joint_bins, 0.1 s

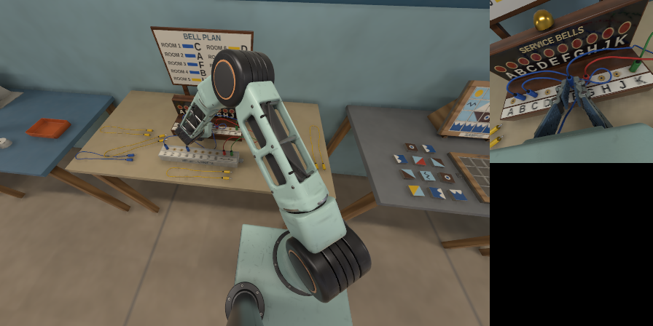R joints -34 56 22 94 -110 49 -44, 593 409 80, 79 3 -61, 1 -100 -4, 13. Torso joints 404. Base. Camera -11 143 687, 54 7 -84, 13 -99 0

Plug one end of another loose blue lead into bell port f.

128 128 128 128 129 128 127 0 128 128 128 128
